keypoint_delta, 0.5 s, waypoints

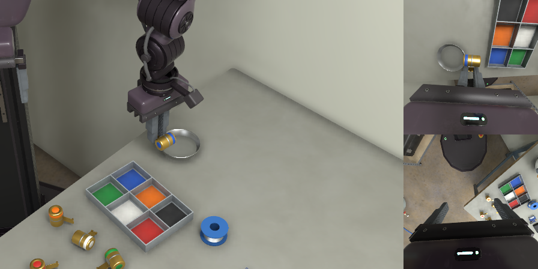R -304 737 839, 0 100 0, 98 0 21, 110. L -26 906 949, -1 100 0, -75 -1 -67, 12. Camera 976, 5 69 72, 100 -7 0

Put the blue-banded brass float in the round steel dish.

R499500499 L538530542504499505497499499
